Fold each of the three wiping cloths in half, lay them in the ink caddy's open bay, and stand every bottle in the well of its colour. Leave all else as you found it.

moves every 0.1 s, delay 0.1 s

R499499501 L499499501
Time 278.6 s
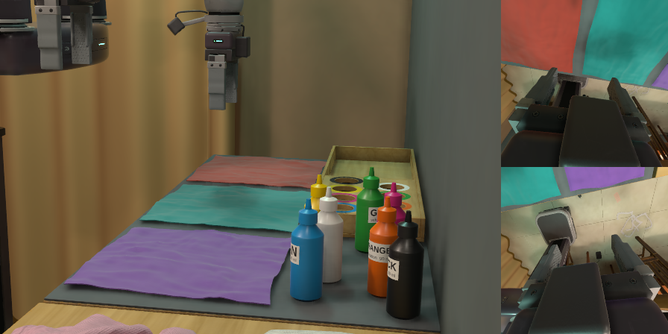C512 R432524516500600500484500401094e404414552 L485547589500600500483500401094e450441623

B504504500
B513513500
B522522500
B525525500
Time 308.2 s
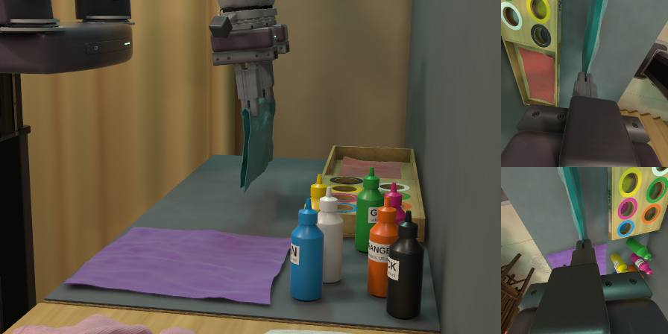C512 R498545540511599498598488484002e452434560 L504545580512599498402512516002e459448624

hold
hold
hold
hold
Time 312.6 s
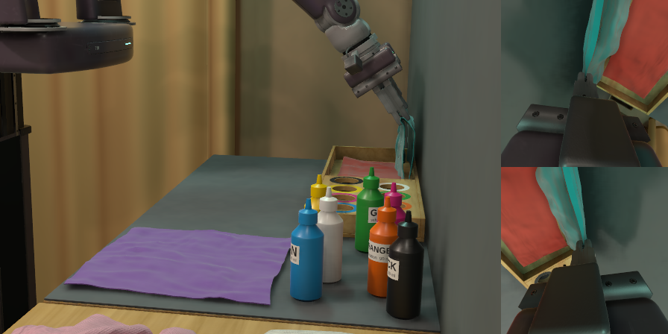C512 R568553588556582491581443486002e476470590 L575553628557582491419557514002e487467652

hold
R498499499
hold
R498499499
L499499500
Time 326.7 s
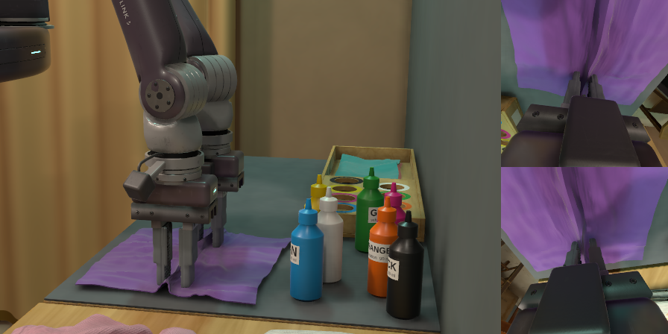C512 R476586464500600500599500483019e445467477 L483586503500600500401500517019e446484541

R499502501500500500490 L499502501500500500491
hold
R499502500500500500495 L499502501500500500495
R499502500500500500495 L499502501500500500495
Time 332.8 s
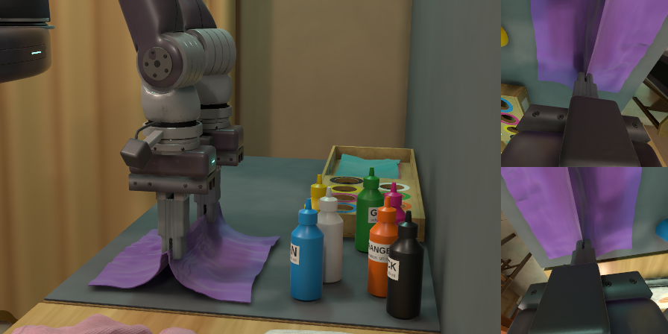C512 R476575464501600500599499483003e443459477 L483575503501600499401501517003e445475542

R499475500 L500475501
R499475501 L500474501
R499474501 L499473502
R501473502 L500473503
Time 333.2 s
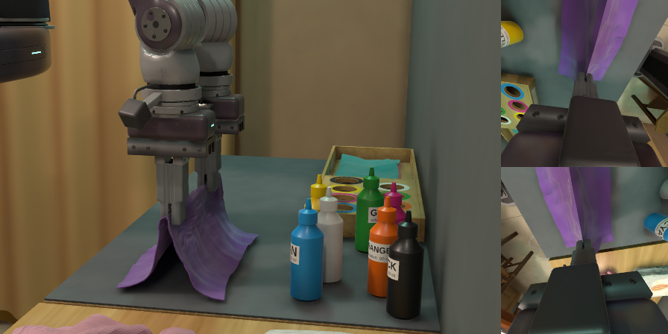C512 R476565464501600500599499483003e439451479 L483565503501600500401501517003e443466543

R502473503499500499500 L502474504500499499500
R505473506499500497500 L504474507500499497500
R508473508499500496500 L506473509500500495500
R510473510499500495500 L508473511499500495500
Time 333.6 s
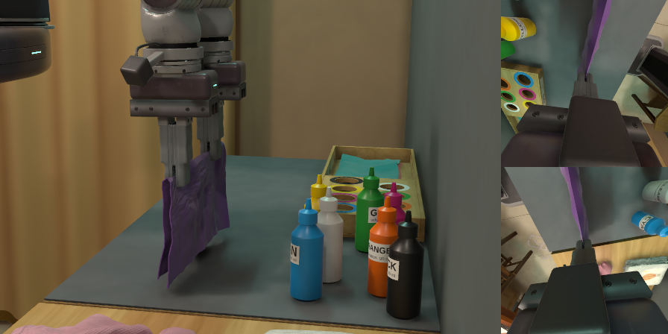C512 R477555465503600499599497483003e435442481 L484555505503600499401503516003e442458545

R510474511499500494500 L509474512499500494500
R509479509499500495500 L508479510499500495500
R506486506499500496500 L505486506500500497500
R503493503 L502493503
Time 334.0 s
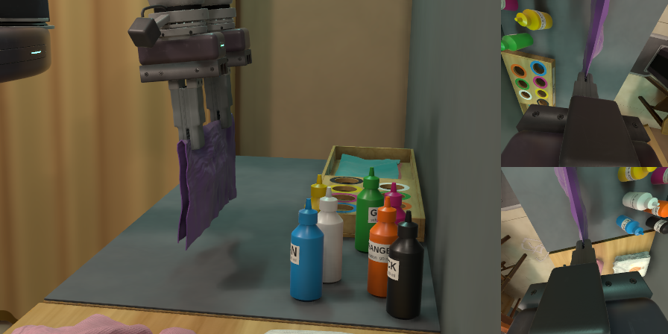C512 R481544470511599498598489483003e431435485 L488544509511599497402511516003e440449550

hold
hold
hold
hold
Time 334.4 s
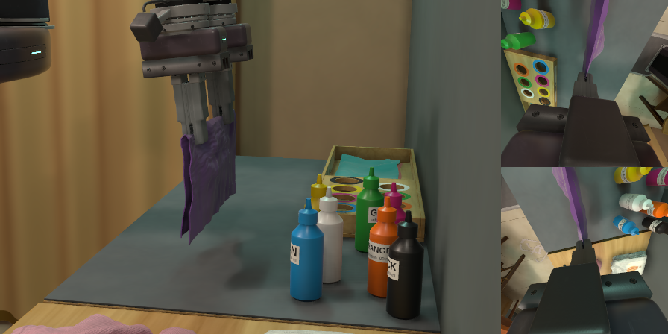C512 R482543470512599498598487484003e430434486 L489543509512599498402512516003e439448550

hold
hold
hold
hold
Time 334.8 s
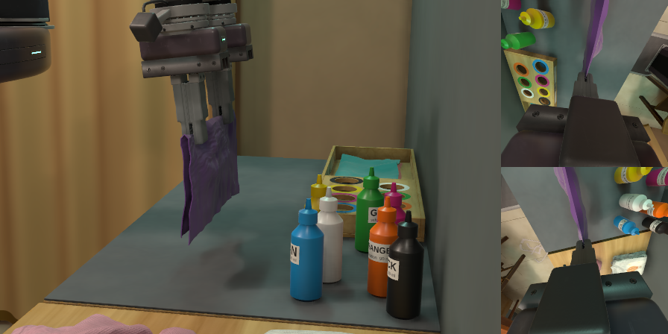C512 R482543470512599498598487484003e430434486 L489543509512599498402512516003e439448550

hold
hold
hold
hold
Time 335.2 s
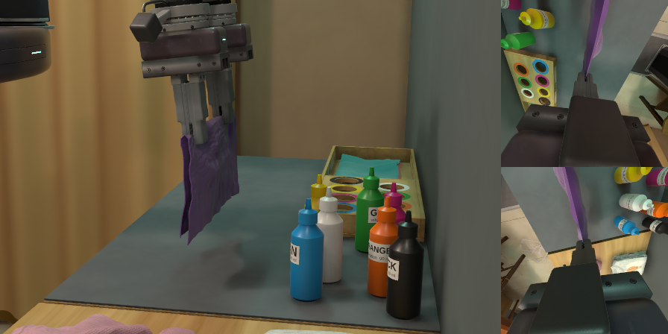C512 R482543470512599498598487484003e430434486 L489543509512599498402512516003e439448550

L500499502500500499500 B500501500
B501506500
B502516500
B504528500
B505539500
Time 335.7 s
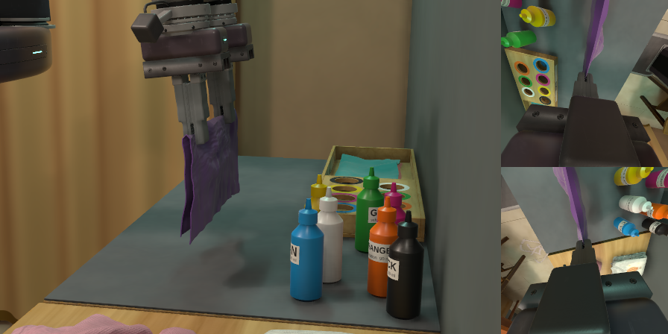C512 R483543472512599498598487483003e431434489 L489543511512599498402513516003e440447553

B506548500
L499499503 B507555500
B508561500
B508565500
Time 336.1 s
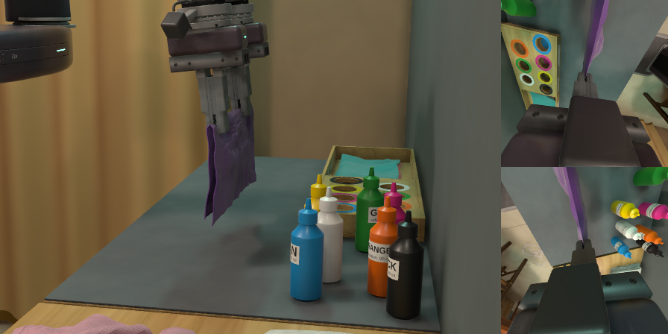C512 R489543492512599498598487484003e437434508 L496543531512599498402513516003e446447572

B508567500
B509566501
B509565501
B508560500
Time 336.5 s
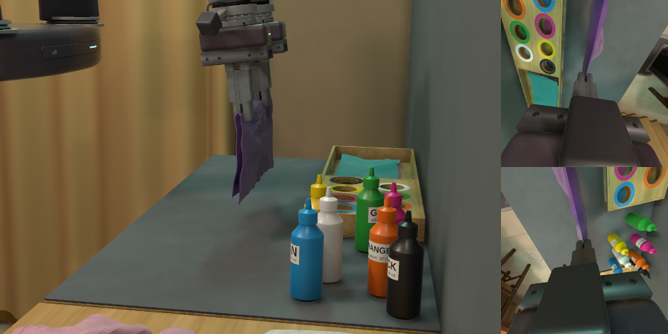C512 R497543519512599498598487484003e445434535 L504543559512599498402513516003e454447599

B507554500
B506546500
B505538500
B503528500
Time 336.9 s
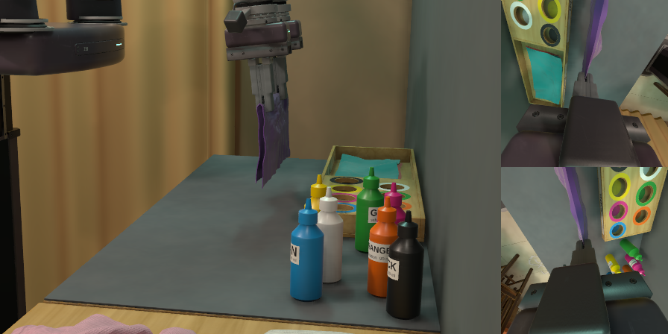C512 R504543543512599497598487484003e452434558 L511543582512599498402512516003e461447622

B502516500
hold
hold
hold
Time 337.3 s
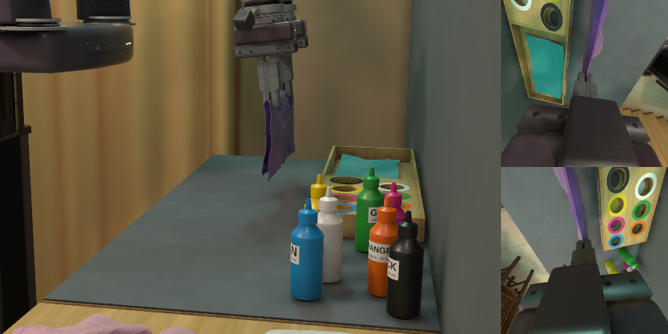C512 R507543551512599497598487484003e455434566 L513543590512599497402513516003e463447630

hold
hold
hold
hold
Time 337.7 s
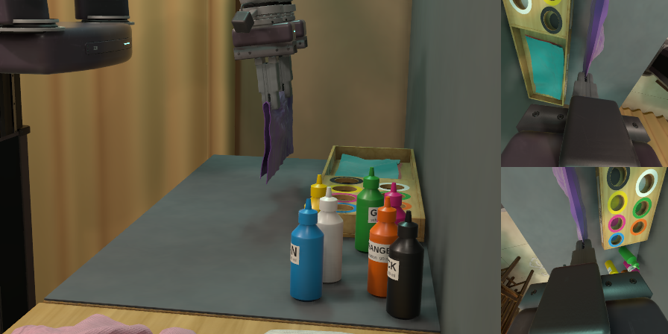C512 R506543549512599498598487484003e455434565 L513543589512599498402513516003e463448630

hold
hold
hold
hold
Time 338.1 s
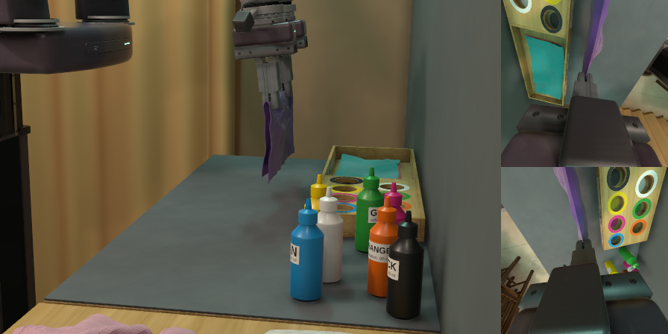C512 R506543549512599498598487484003e455434565 L513543589512599498402513516003e463448630

hold
R503498511500500499500 L503498511500500499500
R508497521499500498500 L508497521500500498500
R515495532499500496500 L514496533499500496500
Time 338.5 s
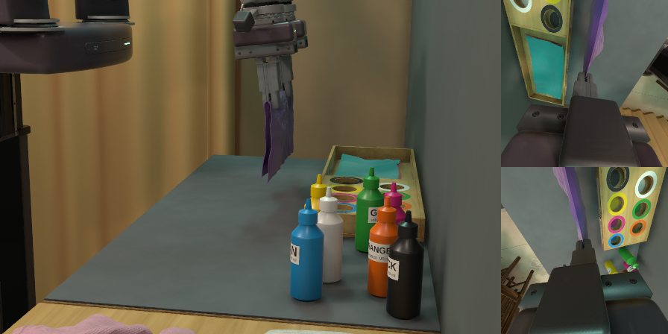C512 R507543551513599498598487484003e455434566 L514543590513599498402513516003e464447630

R520495540499500495500 L519496540499500495500
R522496541499500495500 L522496541499500495500
R523497538499500494500 L523497538499500494500
R524497535499500493500 L523497535499500494500
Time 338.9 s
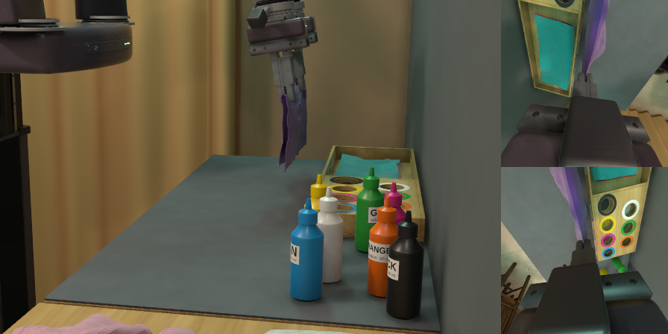C512 R515541566519598496597481484003e457435575 L522542605519598496403519516003e466442639

R523498531499500493500 L523497531500500494500
R524498528499500493500 L524498528500500493500
R525498524499500493500 L525498525499500493500
R525498520499500493500 L525498521499500493500
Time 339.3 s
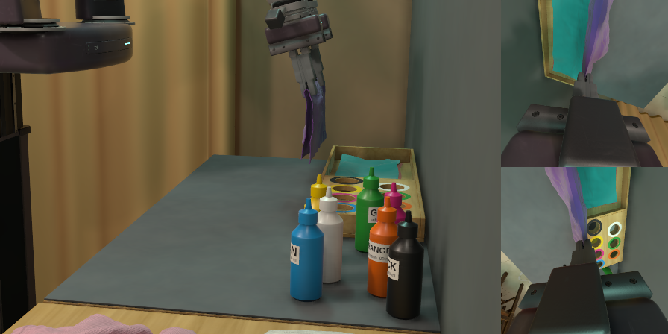C512 R525541580528596494595472484003e459437583 L532541619528596495405528516003e469441647

R526499517499499493500 L525498517499500493500
R528501514499499492500 L527500513499500492500
R530502511499500491500 L529502511499499491500
R532504509499500490500 L532504509499499490500
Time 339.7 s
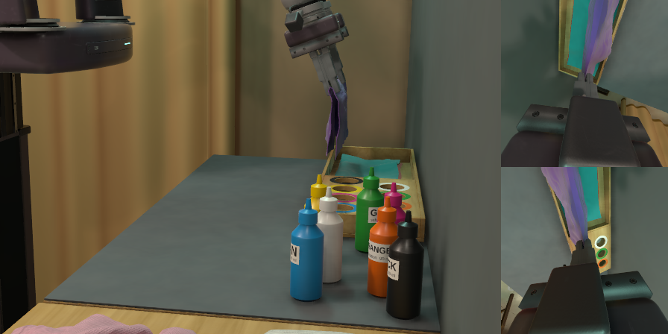C512 R535541587536593493592464485003e463442588 L542541626536593493408537515003e472443651

R534505507499500490500 L533506507498500490500
R533507504498500491500 L532507505498500491500
R531508502498500492500 L530507503499500492500
R526508500499500493500 L526507500499500494500
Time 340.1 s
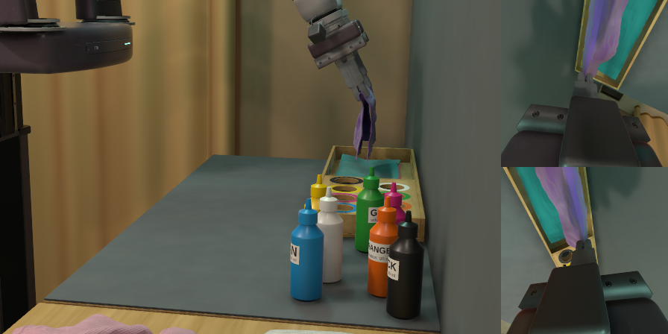C512 R551543591549587491586451486003e468451590 L558544630549587492414550514003e478450653

R521507498500500495500 L521507498499500495500
R518507496500500496500 L518508497
R516508495499500497500 L516509496500500497500
R515509496 L514509496
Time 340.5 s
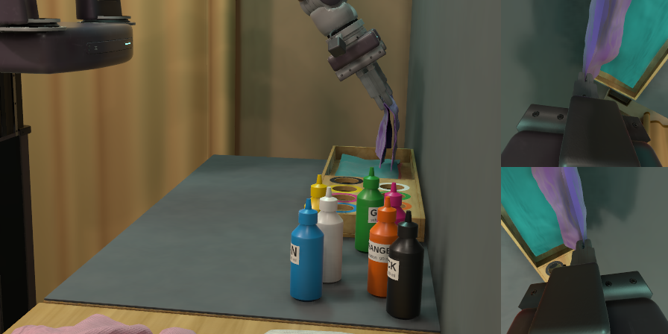C512 R560547591554584491583445486003e472460591 L567547630554583491418555514003e483459653

R512509497500500498500 L512509497499500498500
R508507498 L508506498
R504504499 L504504499
R501501499
